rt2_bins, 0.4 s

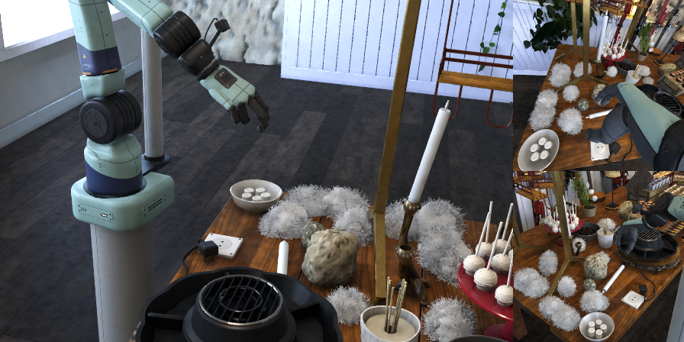R 73 408 302, -43 10 -90, 25 97 -2, 60, tips 15 10 124, 24 84 125, 6 85 125, -10 40 66, -21 39 60. Camera 1235 935 747, -84 -36 -41, -41 91 4

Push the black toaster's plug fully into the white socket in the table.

0 148 121 96 134 101 176 144 128 135 128 128 125 128 128 123 128 128 128 128 128 128 127
